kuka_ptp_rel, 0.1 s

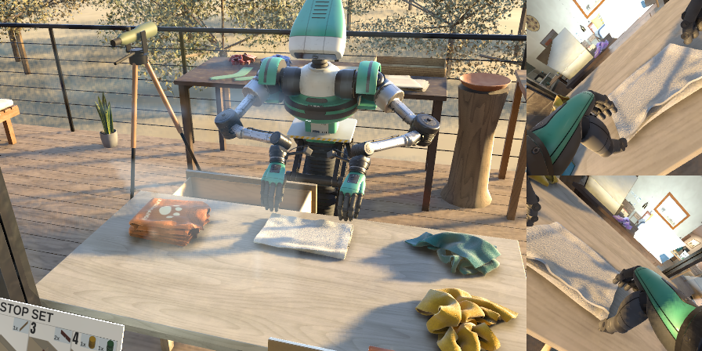R joints 72 24 -71 90 26 -72 61, 626 -21 873, 16 1 -99, 98 6 16, 77, tips 15 2 125, 21 93 126, 4 94 125, -12 93 122, -27 95 107. L joints 62 51 -59 98 40 -57 42, 626 212 867, 15 -2 -99, -98 10 -15, 52, tips 15 -13 124, 21 -80 125, 4 -81 125, -12 -81 122, -28 -83 109. Torso joints 221. Base. Camera 2069 417 1733, -85 -29 -45, -30 95 -4

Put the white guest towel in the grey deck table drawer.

R: PTP_REL {A1 -0.54, A2 0.01, A3 -0.34, A4 0.18, A5 -1.20, A6 0.12, A7 1.05}
R: GRIP(58.9)
R: SET_thumb({thumb_x -0.2, thumb_y 3.0, thumb_z 0.8})
R: SET_index({index_x -0.2, index_y -3.6, index_z -0.1})
R: SET_middle({middle_x 0.0, middle_y -3.8, middle_z 0.0})
R: SET_ring({ring_x 0.0, ring_y -4.3, ring_z 0.0})
R: SET_little({little_x 0.5, little_y -5.6, little_z 0.6})
L: PTP_REL {A1 0.40, A2 0.11, A3 -1.14, A4 -0.06, A5 -0.51, A6 0.28, A7 1.27}
L: GRIP(52.3)
